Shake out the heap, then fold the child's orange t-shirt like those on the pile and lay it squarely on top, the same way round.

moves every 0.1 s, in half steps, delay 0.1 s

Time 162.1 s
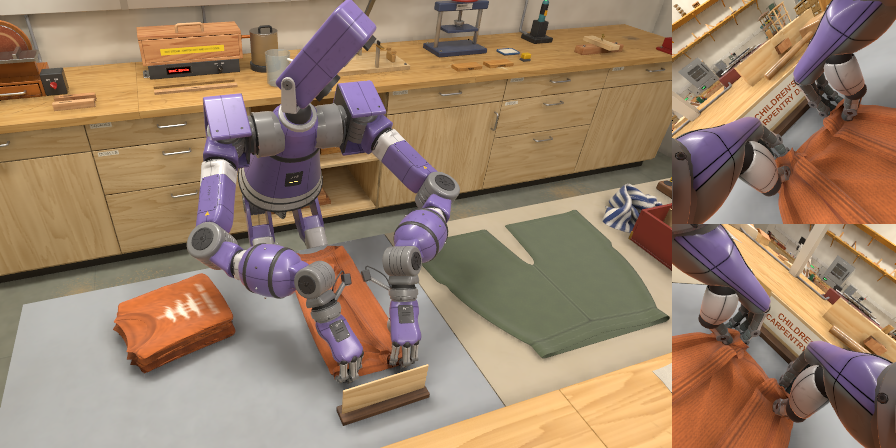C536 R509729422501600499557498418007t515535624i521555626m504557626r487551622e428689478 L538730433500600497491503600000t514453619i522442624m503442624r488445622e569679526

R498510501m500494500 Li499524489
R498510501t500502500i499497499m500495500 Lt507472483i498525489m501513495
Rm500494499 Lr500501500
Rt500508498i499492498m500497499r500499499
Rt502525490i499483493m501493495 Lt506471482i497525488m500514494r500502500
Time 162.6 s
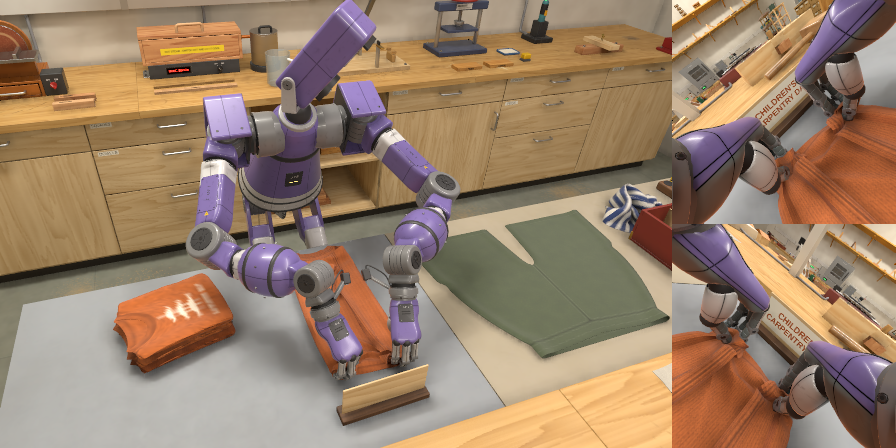C536 R509729422501600498557498418003t515535625i521553626m504552626r487548622e428689478 L538730433500600497491503600000t514453620i522442625m505442625r488447622e569679526

Rt505540480i498474488m501488493
Rt506546474i495471485m501486492 Lt506470482i497525488
hold
Rt507545473i495471484m502486492
Lt507470481i497526487
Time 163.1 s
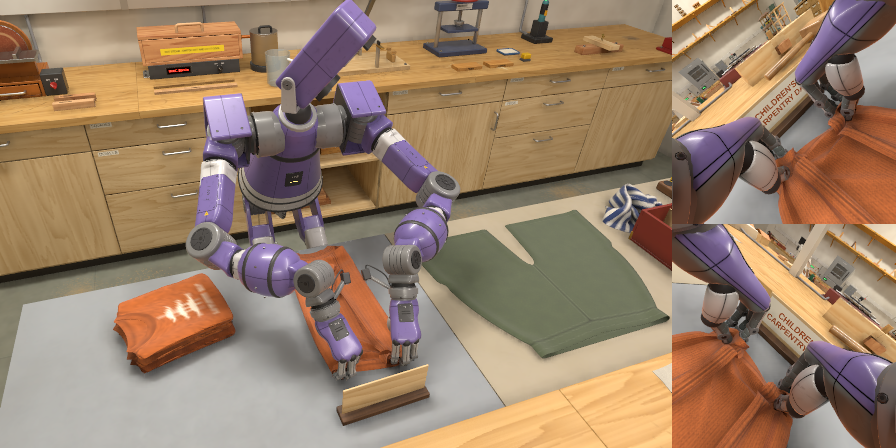C536 R509729423501600499557498418000t515537625i521551626m506552626r487547622e428689478 L538730433500600497491503600000t514453621i522442625m504442625r488449622e569679526

Rm499485492
R499508498 L502510503
R497502500500500500500 L502504503
R497492500497498500500t507545474m501484492 L501494502
R498480501m501484491 L501482502500500500500r500501500
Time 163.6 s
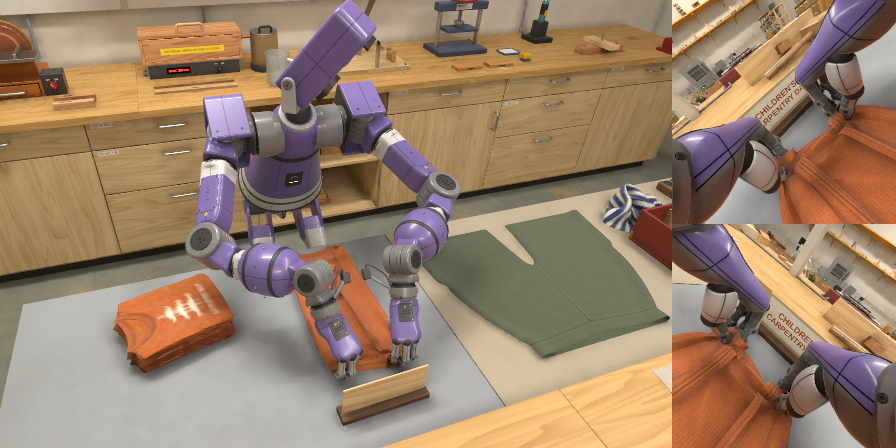C536 R508728423501600498557498418000t515537625i522552626m504552626r487547622e427689478 L538729434500600498491502600000t514453621i523442625m504443625r488449622e569678526

R497470502496500498500t507545473 L501470504497500500500m501514493
R496464505495500496500t507546473m503484491 L501464507494500499500t506469481
R496462508495500496500 L496462508494500499500
R496460511495500496500 L495460509494500499500
R494460512 L495458514494500499500i496527487
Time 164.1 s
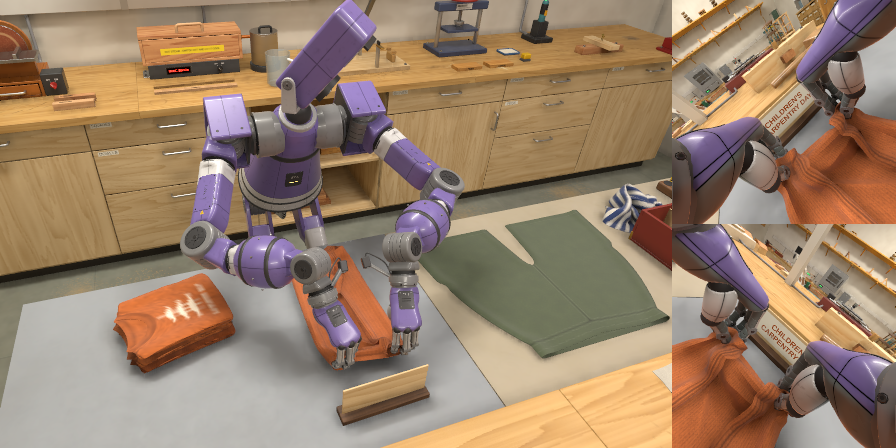C536 R508719424504600493557492418000t515538625i522552626m503552626r487547622e424687477 L537720435501600494491506599000t514453621i523442626m503443625r488449622e572676528

R494458515496500495500 L495456516494502499500m501515493
R492456519495500496500 L495456519494500499500
R490458523495500496500 L492458522494500499500r500501500e517482512
R490458526495500496500 L490460526494500499500t507468480i496527487e518480514
R489460529495500496500 L489460529494500499500
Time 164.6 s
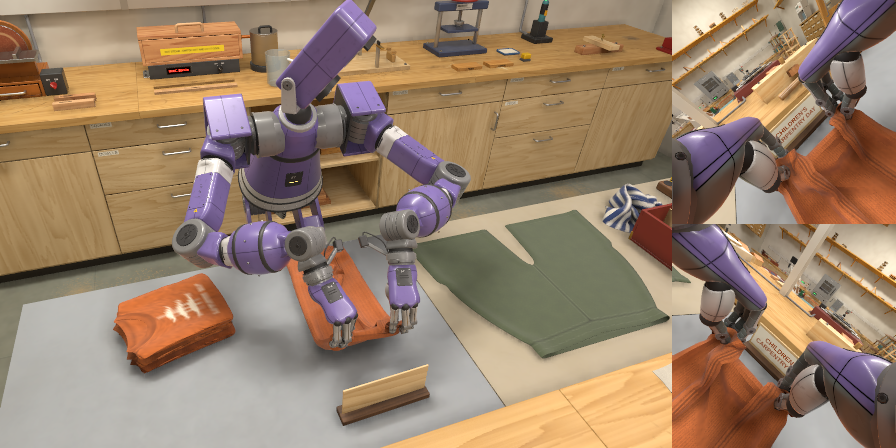C536 R506709429507599489557487419000t515538625i522552626m503552627r487547622e421686477 L536709440501599488492512599000t514453621i523443626m501445625r488450622e576673531

R488460530495500496500 L488460530494500499500
R488464530495500496500e480488497 L488464530494500499500i496528486r500501500
R488466530 L487466533494500499500
R486470531498500497500 L487468533494500499500m504514493
R487472533495500496500 L487470533494500499500
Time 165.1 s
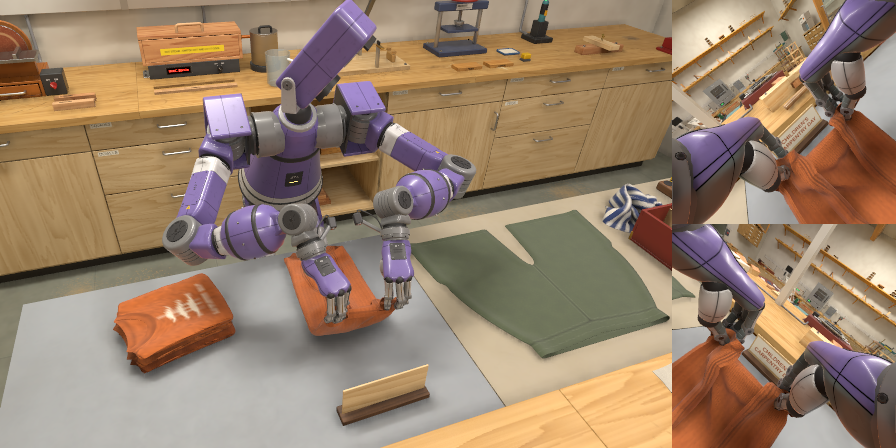C536 R503698438510598484556481419000t515538625i522552626m503552627r487547622e414683477 L532698448502598482492518598000t514453621i523443626m502445625r488451622e580669535

R487476533 L489476531496500501500
R488478530498500497500 L488480530496500501500
R490482526498500497500 L491484527497500500500
R490488523 L490486523497500500500
R494492515 L494490515
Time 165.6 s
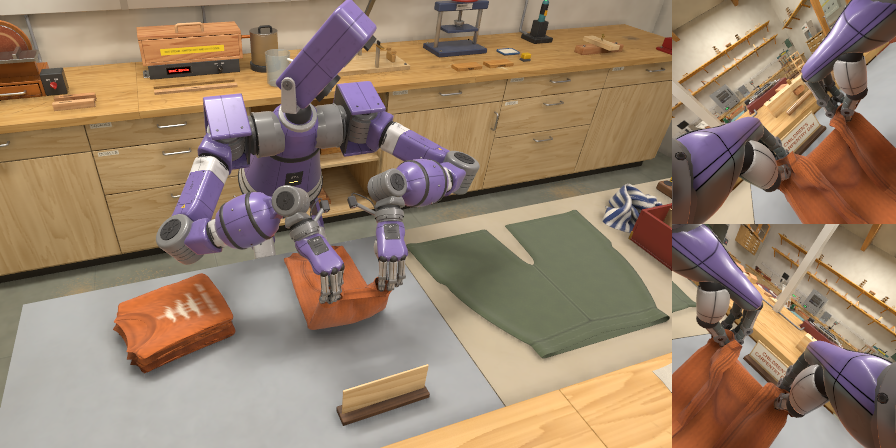C536 R500692445513597481555477420000t514538625i522552626m503552627r487547622e411683477 L529693456502597478492522597000t515453621i523443626m505444626r488451622e583668539

R498498507500498500500
R500500500
hold
hold
hold
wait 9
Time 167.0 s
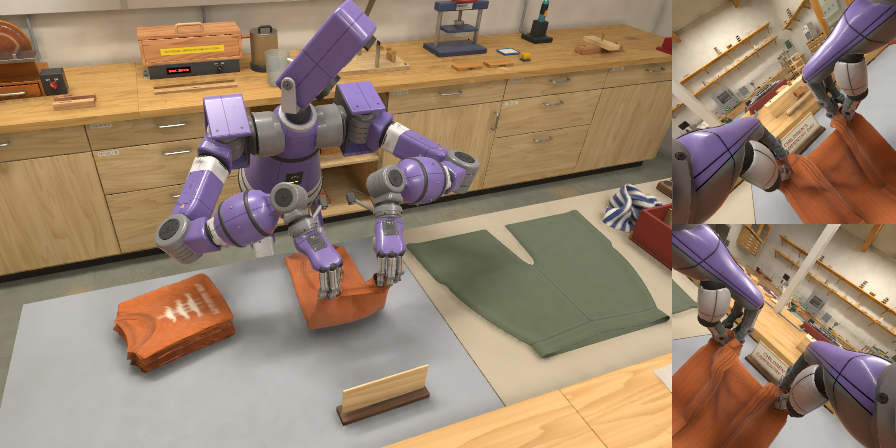C536 R499692446513597481556477420000t515538625i522552626m503552627r487547622e411683477 L529692457502597478492522597000t516453621i523443626m505444626r488451622e583668539

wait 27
B498500500
B489500500
B476499500
B461499500
B450499500
B443499500
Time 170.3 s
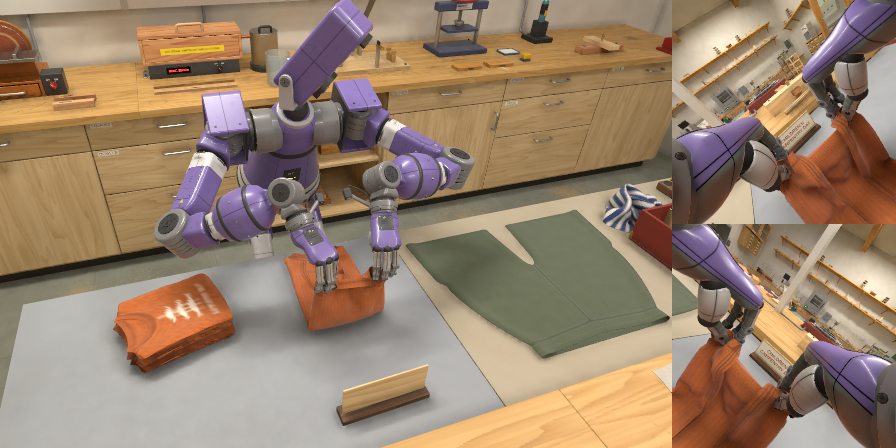C536 R496692454513597482556477420000t515538625i522552626m503552627r487547622e408683486 L526693465502598478492522597000t516453621i523443626m505444626r488451622e580668547

B440499500
B443499500
B450500500
B459500500
B473500500
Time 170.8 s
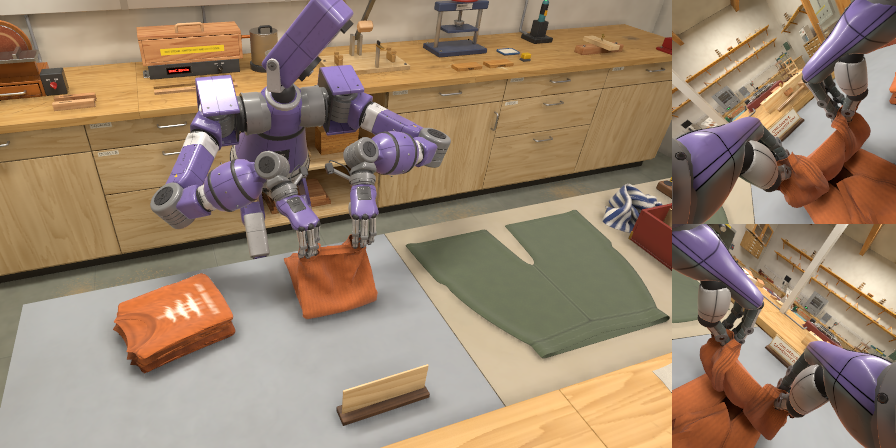C536 R485692483513597481556477420000t515538625i522552626m503552627r487547622e397683514 L515692494502597477492523597000t516453621i523443626m505444626r488451622e569668575

B488499500
hold
hold
hold
hold
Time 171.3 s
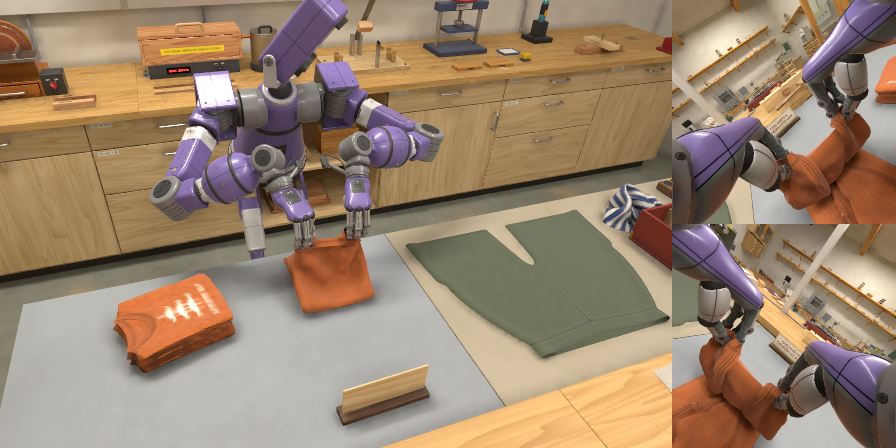C536 R483692488513597481556477420000t515538625i522552626m503552627r487547622e395683520 L513693499502597478492522597000t516453621i523443626m505444626r488451622e567668582

hold
hold
hold
hold
hold
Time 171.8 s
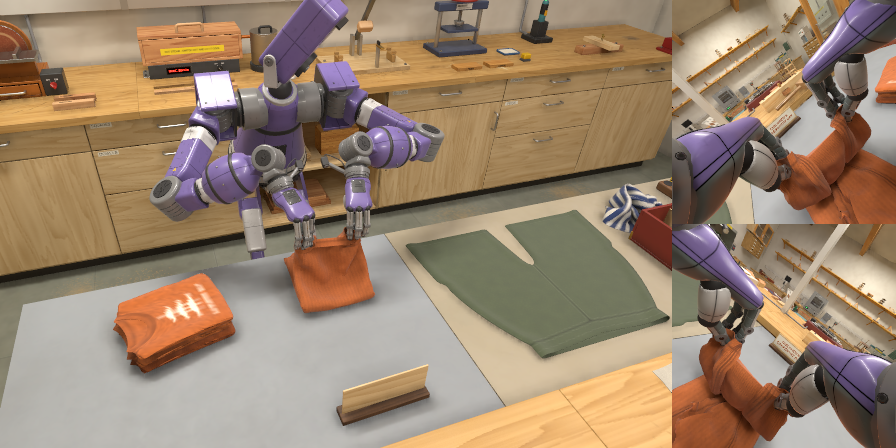C536 R483692489513597481556477420000t515538625i522552626m503552627r487547622e395683520 L513693500502597478492522597000t516453621i523443626m505444626r488451622e567668582

hold
hold
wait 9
R496504508 L498504507
R494508515499500498500 L495506516497500500500
R492510519 L492510522
